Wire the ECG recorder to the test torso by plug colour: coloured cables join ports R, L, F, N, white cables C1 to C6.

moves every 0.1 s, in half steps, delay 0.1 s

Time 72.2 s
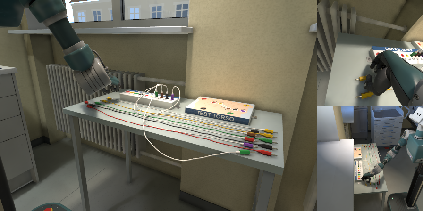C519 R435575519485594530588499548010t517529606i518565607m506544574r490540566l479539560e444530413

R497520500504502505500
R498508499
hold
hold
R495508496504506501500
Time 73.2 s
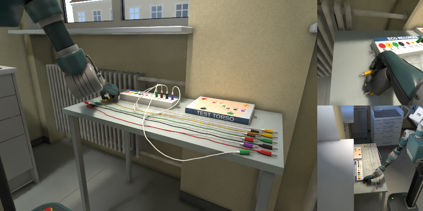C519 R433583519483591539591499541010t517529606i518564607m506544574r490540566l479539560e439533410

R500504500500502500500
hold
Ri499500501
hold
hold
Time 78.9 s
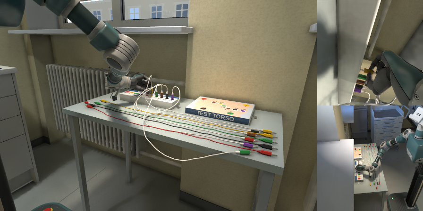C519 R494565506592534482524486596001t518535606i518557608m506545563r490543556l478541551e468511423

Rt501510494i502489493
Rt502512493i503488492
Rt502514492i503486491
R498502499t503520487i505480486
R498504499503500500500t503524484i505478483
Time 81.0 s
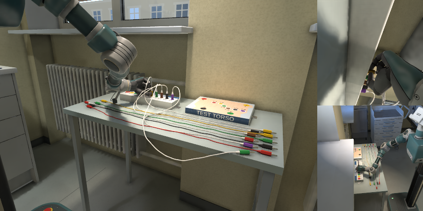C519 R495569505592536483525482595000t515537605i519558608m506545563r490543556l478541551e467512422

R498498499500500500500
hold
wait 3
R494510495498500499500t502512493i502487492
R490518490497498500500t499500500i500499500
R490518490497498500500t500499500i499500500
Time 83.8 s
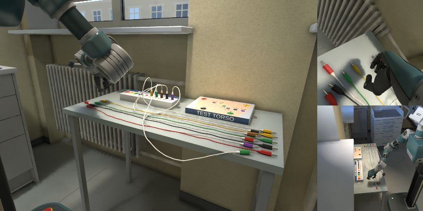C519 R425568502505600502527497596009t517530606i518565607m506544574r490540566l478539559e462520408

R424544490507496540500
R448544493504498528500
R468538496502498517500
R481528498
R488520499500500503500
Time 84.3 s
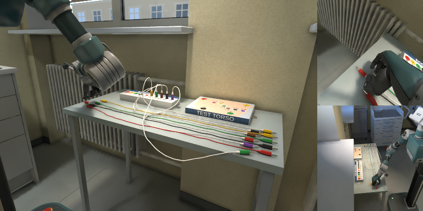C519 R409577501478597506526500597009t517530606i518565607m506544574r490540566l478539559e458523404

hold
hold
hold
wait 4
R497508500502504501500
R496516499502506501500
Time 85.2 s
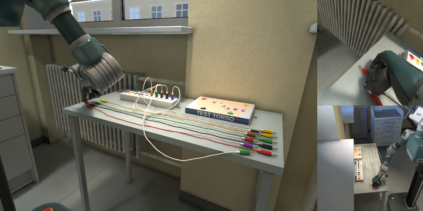C519 R409579500477597506526500597009t517530606i518565607m506544574r490540566l478539559e457524403

R494522498500506500500
R496520499500504500500
R497516500
R498510499
hold
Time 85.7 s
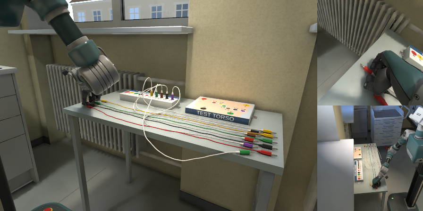C519 R408584501476597507530500596009t517530606i518565607m506544574r490540566l478539559e454526403

hold
hold
Rt500504501i501496501
hold
Rt500504500i500495500
Ri500494500
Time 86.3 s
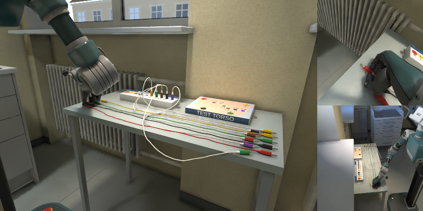C519 R408584500476597507529500596004t518533607i518561608m506544574r490540566l478539559e454526403

R497502500t500499499i500499499
Rt500504497i501494496m500500499r500500499l501500499
Rt502512493i503488492m500500497r500500497l501500497
Rt502517491i503484490
Rm500500497r500500497l501500497
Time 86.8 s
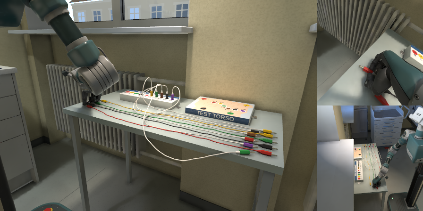C519 R408584500476597507529500596000t517535605i521557606m506544571r490540563l479539557e454526403

Rt502517492i501484491m500500497r500500497
Rt503517491m500500497r500500497l500500498
Rm500500497r500500497l500500498
Rm500500497r500500497l500500498
hold
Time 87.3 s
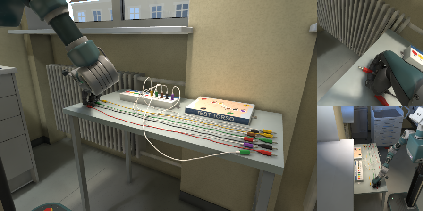C519 R408584501476597508529500596000t517536605i519557607m506544566r490540559l479540553e454526403

Rm500500497r500501498l500501498
hold
R500498497
R500494497m500501499r499501499l500501499
R507482498498500496500
R516468499497500490500
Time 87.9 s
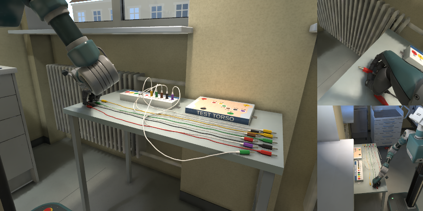C519 R408583500477597507529500596000t517536605i519557608m506544563r490541557l478541551e455525403

R532452501494500478500t504517490i503484489r500502499e524484518
R550442503491500463500e527480533
R571436509486500446500e528476549
R589436512480498434500
R601440516479496426500
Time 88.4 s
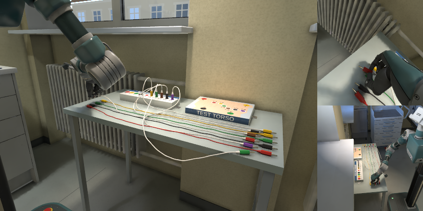C519 R422571501506600499529499596000t518536605i519557608m506545563r490543556l478541551e460521411

R612446518480494424500
R621458517484492425500
R629468518486486429500e542456524
R635482518488482433500e547454508
R641490520491478436500e546454495
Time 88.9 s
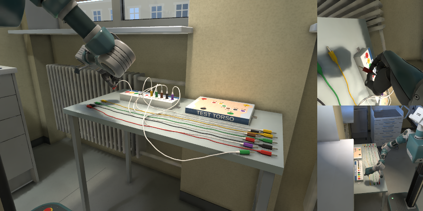C519 R454559505563576489520498598000t518536605i519557608m506545563r490543556l478541551e469511420

R633500516494476442500e539462485
R619506515495478451500e531468486
R594512512495482461500
R567516508496488472500
R541516506498492483500
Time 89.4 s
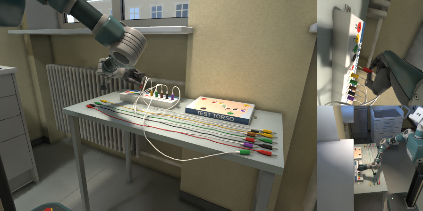C519 R486558509591542499502499600000t518536605i519557608m506545563r490543556l478541551e475504418

R520512503
R509506502500498497500
R501502498
hold
hold
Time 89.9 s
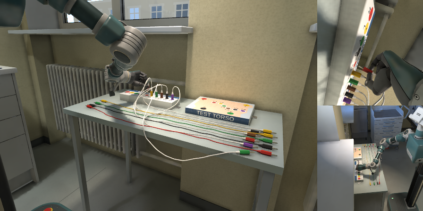C519 R490561510593537501499500600000t518536605i519557608m506545563r490543556l478541551e476504418

hold
R494502501500500493500
R489504502498500486500
R485508503495500481500
R486506502495500481500
R490508500498500486500
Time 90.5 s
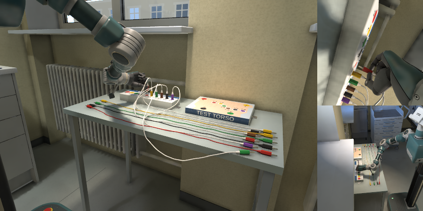C519 R489561510596528500499502600000t518536605i519557608m506545563r490543556l478541551e473507421

R494508498
R496510499500500497500
R497510500
R497508500
R498506499
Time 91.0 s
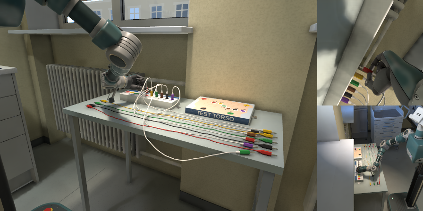C519 R488564510597523500499503600000t518536605i519557608m506545563r490543556l478541551e471509422

hold
hold
hold
R498506499t504521487i505480485
R497510498502500501500t504522486i505479484
R495514496t505524485i506477483
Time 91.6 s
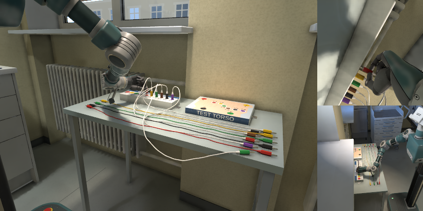C519 R488564510597524500499503600000t517536605i518557608m506545563r490543556l478541551e470509422

R496520495
R496520492
R494524491
R496528489
R496530489t505523484
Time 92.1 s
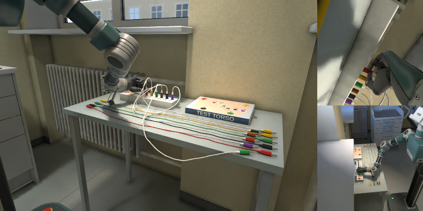C519 R488566510597524500499501600000t516536606i518557608m506545563r490543556l478541551e469510422

R497528488
hold
hold
R498500499500500500500
hold
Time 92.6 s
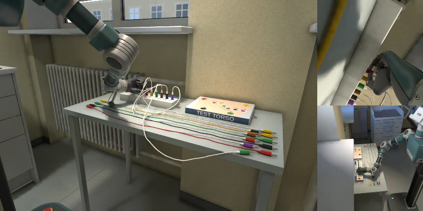C519 R488568510597524500499501600000t516537606i518558609m506545563r490543556l478541551e469510421

R498500499
hold
R496498499500500500500
hold
hold
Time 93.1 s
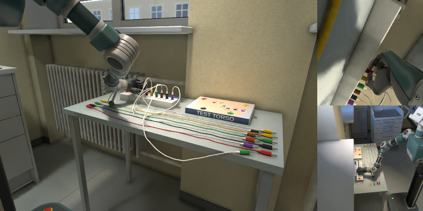C519 R488567510597525500499501600000t516537606i518557609m506545563r490543556l478541551e469510421

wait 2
R496510495498500499500t502513493i503486492
R496518489497500498500t499500500i500499500
Rt500499500i500501500
R498512493t501498500i500501499
R500496497501500498500t501496500i500500498
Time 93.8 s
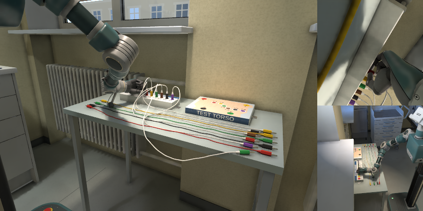C519 R487570509597524500499502600001t516536606i518560610m506545563r490543556l478541551e468511421

R498492499t500496500i500501499
R497490500t500494501i499505499m500499504r500499504l500500502
R495488504503500500500t501496501i500505499m500498507l500499503
R485488503i500503499m500498507r500498507l501498506
R475486503500500503500m500500506l500499504
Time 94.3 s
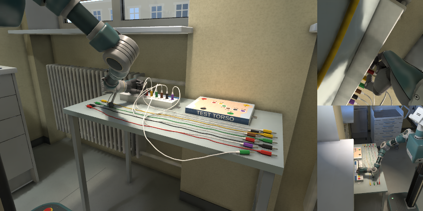C519 R487568509597523501499500600010t517530607i517566608m506543568r490542559l478541553e469511421

R459476501500500510500i500499500m500501504r500501503l500500503
R448464498499500517500m500501503r500500502l500500502
R438456493500500530500i500499500r500500502
R428456488499500544500l501500501e521484483
R422466483499500557500r500499501l501500501e523482477
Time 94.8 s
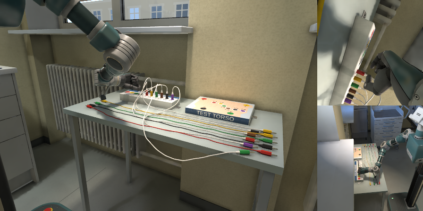C519 R475561509592539501499500600010t517529607i518565608m506544574r490541565l478540558e471509419

R417480477499500567500e521486473
R415498470499500577500l500499501
R411510465499500580500
R412518463498500582500
R412520463498500582500
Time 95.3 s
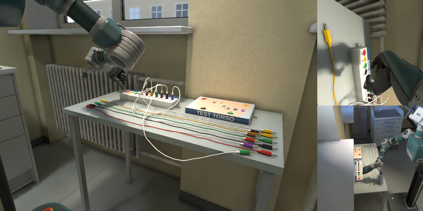C519 R453561503552585501499500600010t517529607i518565608m506544574r490540566l479539559e475508409

R414520464498500582500
R414524464499500580500e514488453
R420528467499500574500e510488457
R427534467498500569500
R438540473499500557500
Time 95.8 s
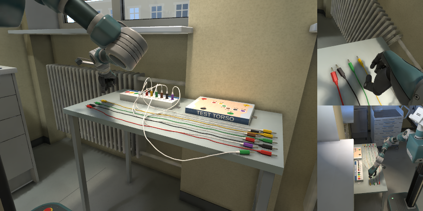C519 R431567495494600500498500600010t517529607i518565608m506544574r490540566l479539559e477506400

R449546478499500544500
R463544486501500528500
R473540489499500517500
R483530492500500510500
R489520494
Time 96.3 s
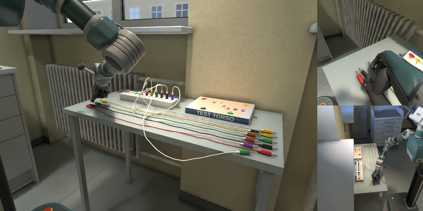C519 R418577490459591499499500600010t517529607i518565608m506544574r490540566l479539559e474508397

hold
R496502499
hold
hold
R498496499500498500500
R497494500500496497500
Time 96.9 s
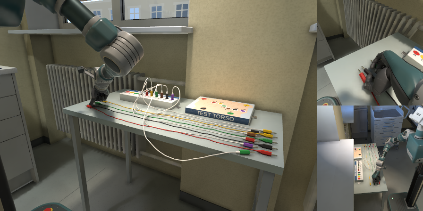C519 R417579490458591500499500600010t517529607i518565608m506544574r490540566l479539559e474509397

R497492500502488491500
R496496502502478484500
R496498502503470480500
R496504502503468480500
R497504500503474482500
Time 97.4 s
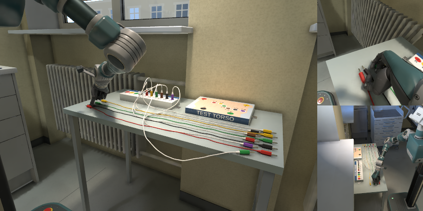C519 R418578490469595495482499598010t517529607i518565608m506544574r490540566l479539559e477506402

R498504499501482486500
R497502498500490493500
hold
R497500500
hold
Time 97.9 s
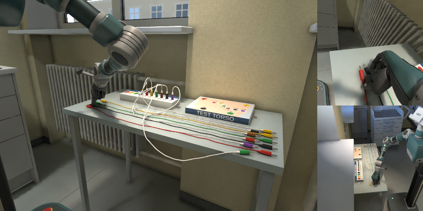C519 R418579490476597493471500596010t517529607i518565608m506544574r490540566l479539559e477505405

hold
R497508500
R496516499501502498500
R497520498
R497518498
R498516499
